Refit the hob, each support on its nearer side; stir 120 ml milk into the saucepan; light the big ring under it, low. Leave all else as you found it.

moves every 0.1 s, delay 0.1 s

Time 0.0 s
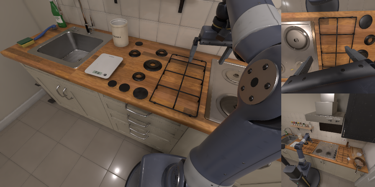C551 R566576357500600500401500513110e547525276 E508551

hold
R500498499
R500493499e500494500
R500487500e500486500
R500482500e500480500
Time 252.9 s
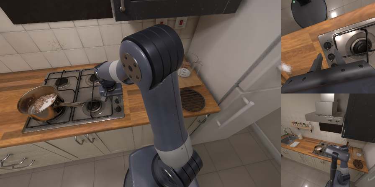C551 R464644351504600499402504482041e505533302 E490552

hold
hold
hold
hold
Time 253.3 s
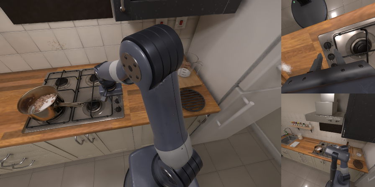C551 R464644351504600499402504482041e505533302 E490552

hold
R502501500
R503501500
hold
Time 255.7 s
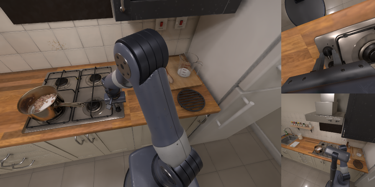C551 R466661351500600500401500483019e500538309 E490552

hold
hold
hold
hold
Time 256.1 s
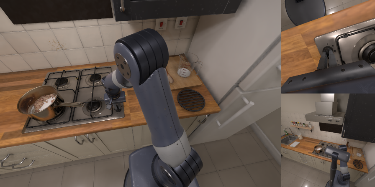C551 R466661351500600500402500482009e501538309 E490552

hold
R501500500500484500500
R501500500500466500500
R502500500500453500500
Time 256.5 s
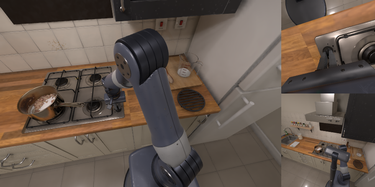C551 R466661351500600500406500466009e501538309 E490552

R502500500500450500500
R502500500500461500500
R502500500500475500500
R502500500500480500500
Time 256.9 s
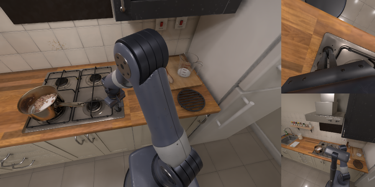C551 R466661351500600500443500418009e501538309 E490552

R502500500500480500500
R503500500500481500500
R503500501500482500500
R503500501500481500500
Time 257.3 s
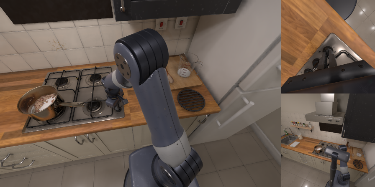C551 R466661351500600500465500406009e501538309 E490552

R503500501500481500500
R503500501500482500500
R503500501500481500500
R503500501500481500500
